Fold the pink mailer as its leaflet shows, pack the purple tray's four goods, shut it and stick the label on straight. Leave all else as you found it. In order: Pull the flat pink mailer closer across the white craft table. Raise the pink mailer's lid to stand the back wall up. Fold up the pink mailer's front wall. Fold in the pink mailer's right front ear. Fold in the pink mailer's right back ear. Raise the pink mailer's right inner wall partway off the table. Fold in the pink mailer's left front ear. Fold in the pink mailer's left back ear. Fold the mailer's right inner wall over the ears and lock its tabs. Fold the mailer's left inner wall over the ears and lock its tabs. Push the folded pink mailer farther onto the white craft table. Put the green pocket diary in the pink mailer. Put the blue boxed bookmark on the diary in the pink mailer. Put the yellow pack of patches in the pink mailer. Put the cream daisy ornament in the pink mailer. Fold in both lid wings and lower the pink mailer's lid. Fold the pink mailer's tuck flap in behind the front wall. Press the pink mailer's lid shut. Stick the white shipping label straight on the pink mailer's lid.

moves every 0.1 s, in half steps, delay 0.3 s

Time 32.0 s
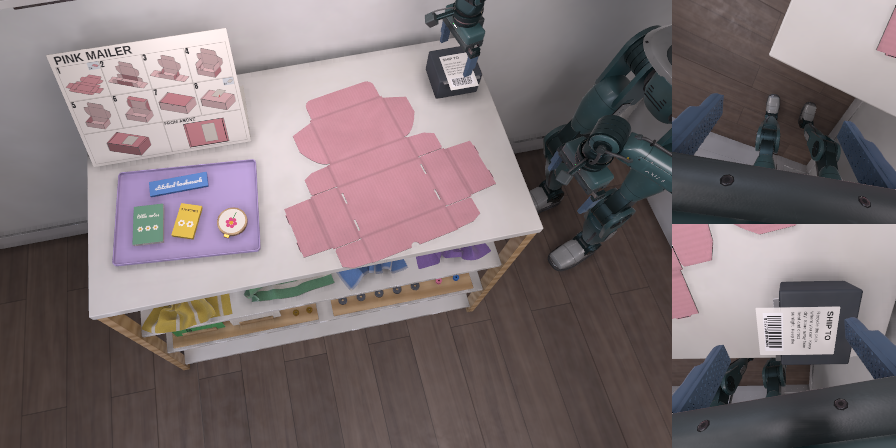C566 R565768488500600499459501591110e617741535 L622773398500600501459499591110e687728360

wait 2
B500503498
B500506496
B500508493
B500510492
B500513490
B500516488
B500518485
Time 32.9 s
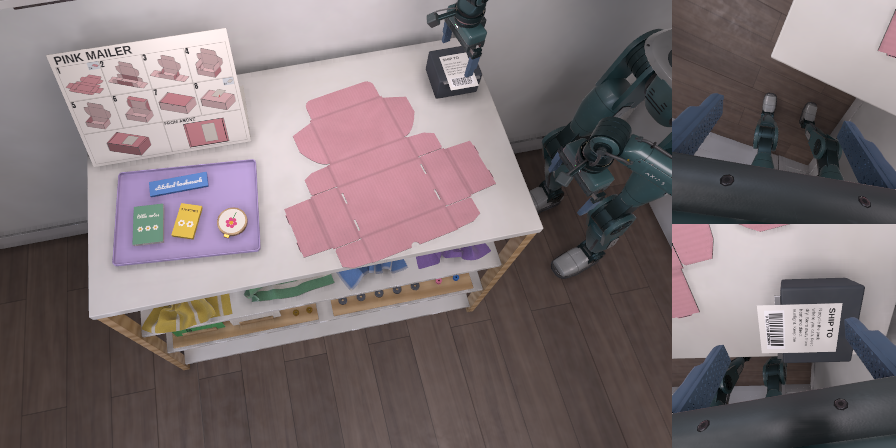C566 R566768488500600499461501592110e619741533 L622773396500600501461499592110e686728357

B501520484
B501523482
B501525480
B500527479
B500528478
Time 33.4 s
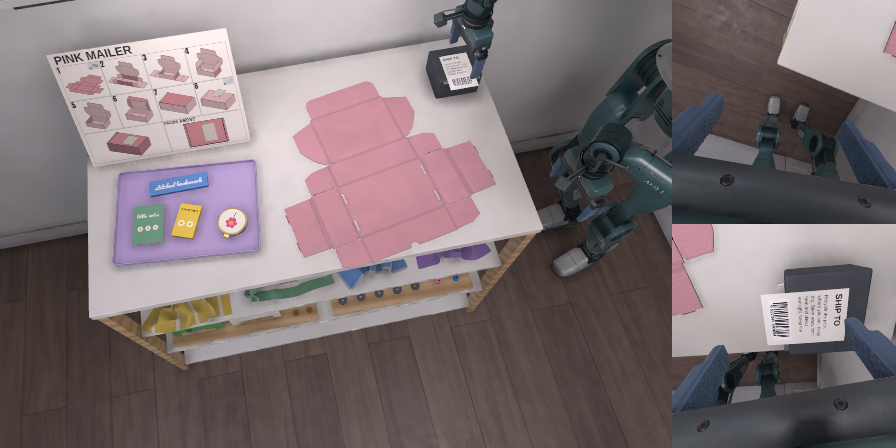C566 R571768486500600499466501594110e626741529 L621773392500600501466499594110e683728349

B501530476
B501532474
B501534474
B501535473
B501536471
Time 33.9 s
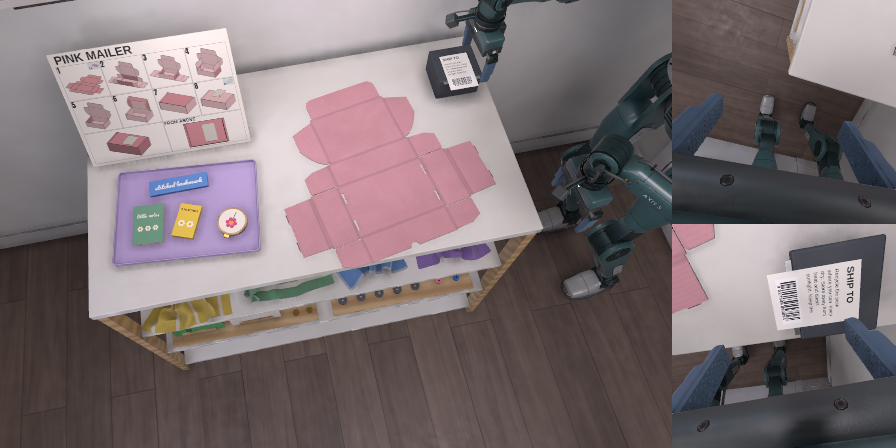C566 R578768484500600499474501597110e637741521 L620774385500600501474499597110e678728337

B501537470
B501538470
B501539469
B501540469
B501540469
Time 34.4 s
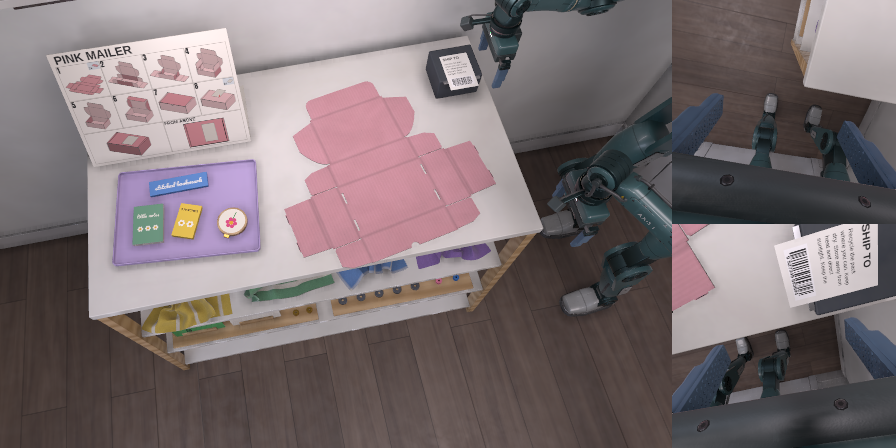C566 R587768479499600499485501599110e649741510 L618773377500600501485499599110e671728323

B502540468
B502540468
B501541468
B501541468
B501539469
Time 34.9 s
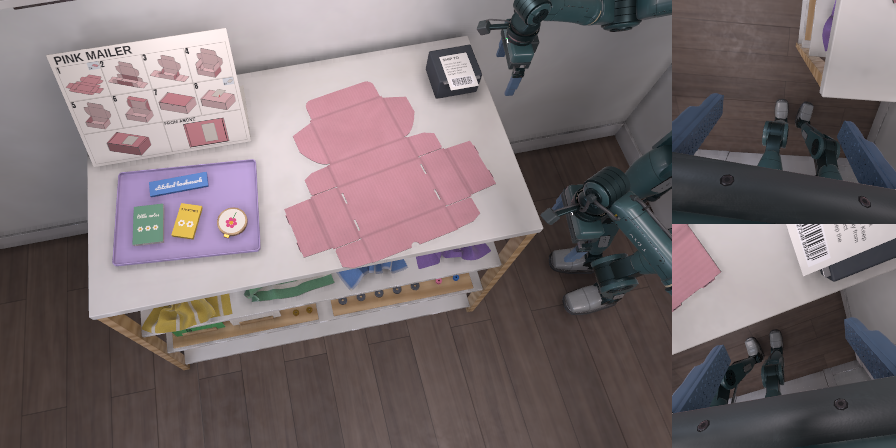C566 R596768473499600499497501600110e661741497 L615773368500600501497499600110e660728308

B501538470
B501537471
B501537471
B501536472
B501535472
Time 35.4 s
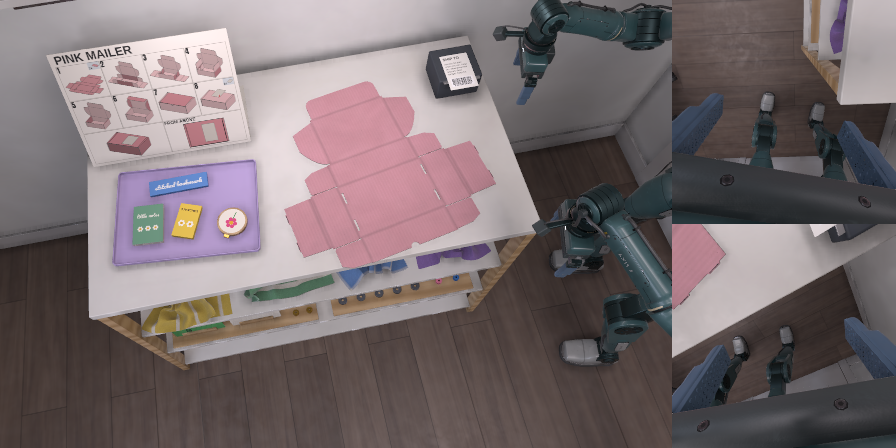C566 R604768467499600499509501600110e672741482 L610773360500600501508499600110e648728295

B501532474
B501531475
B501530476
B501528478
B500525480
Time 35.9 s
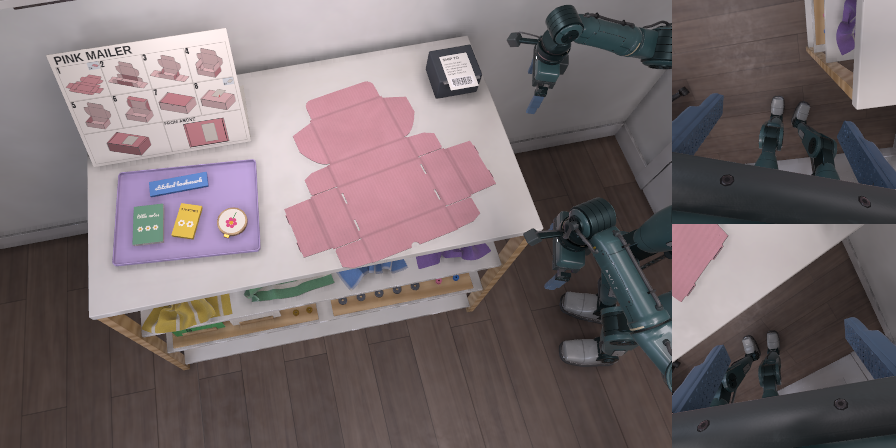C566 R610768460499600499519501598110e679741469 L606773353500600501519499598110e637728285

B500524482
B500522483
B501519485
B501516487
B500514489
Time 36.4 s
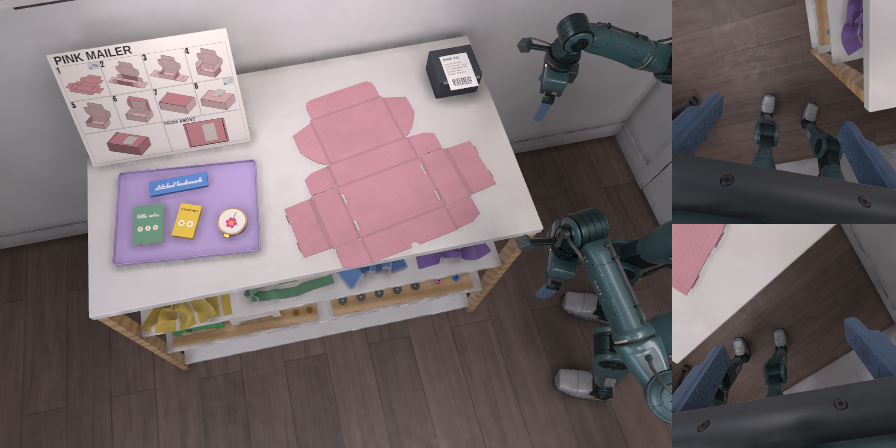C566 R614768455499600500526501597110e684741458 L602773348500600501526499597110e628728278

B500512490
B500510492
B500507495
B500504497
hold
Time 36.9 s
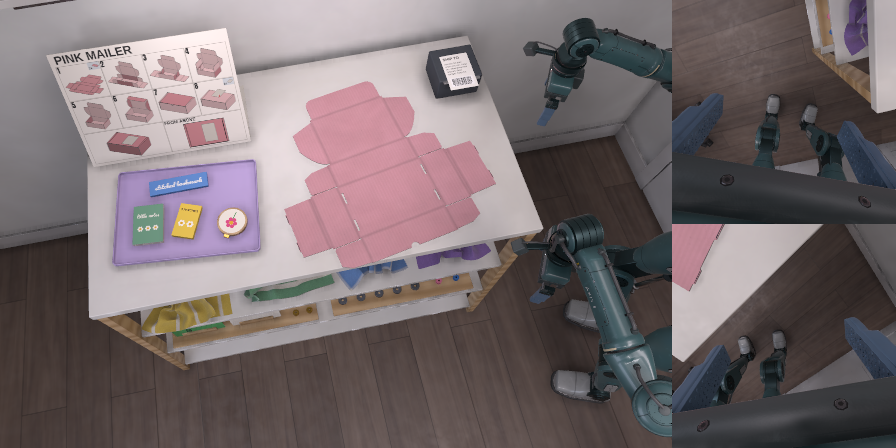C566 R617768452499600500530501595110e686741452 L599773346500600501530499595110e623728274

hold
B501502498
B501505496
B502508494
B502510493
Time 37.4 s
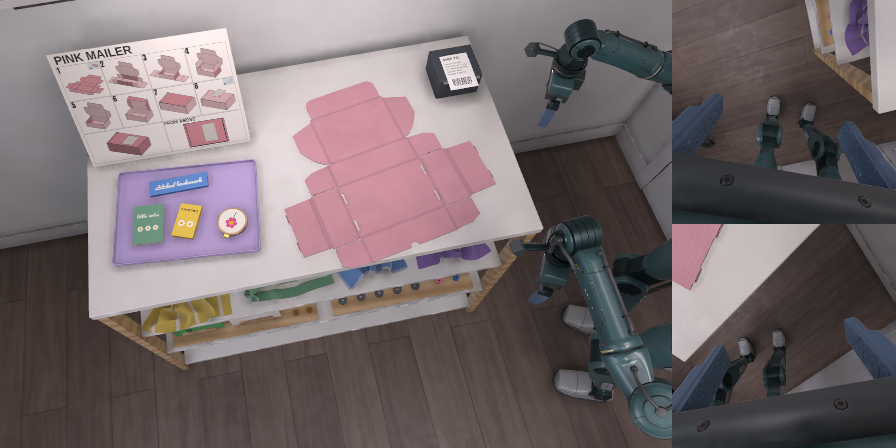C566 R617768452499600500531501595110e686741451 L599773346500600501531499595110e622728274

B503511491
B503512490
B504515488
B504517487
B505518485
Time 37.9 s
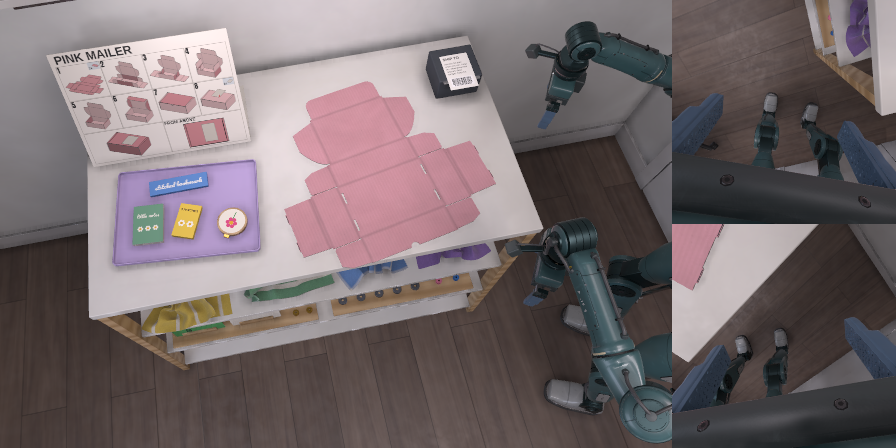C566 R617768450499600500533501594110e686741447 L596773345500600501533499594110e617728272

B505520484
B506522482
B506523481
B507525480
B507526479
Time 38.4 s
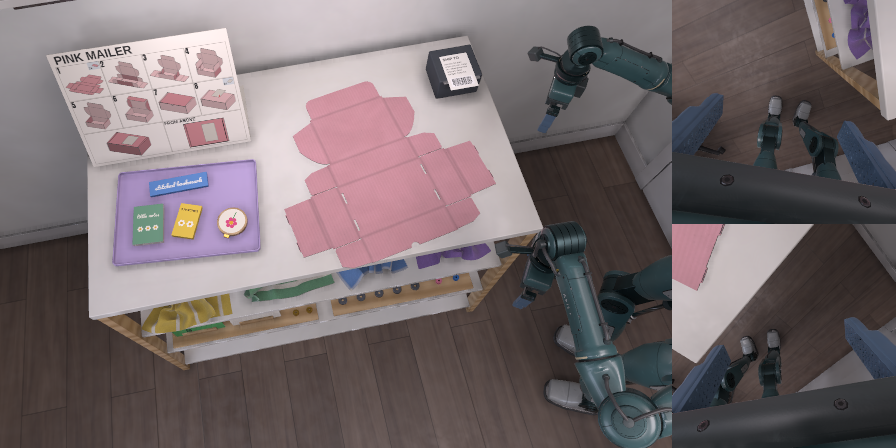C566 R617768446499600500539501592110e687741440 L590773343500600501539499592110e607728269

B507528478
B508529476
B508531474
B509532474
B509533473
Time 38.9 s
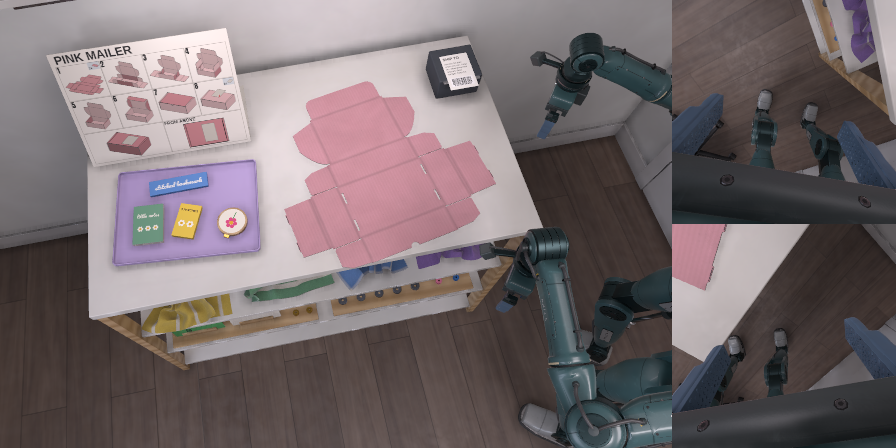C566 R618768442499600500546501589110e686741430 L582773340500600501546499589110e592728266

B509534473
B510536471
B510537470
B510537470
B510537470
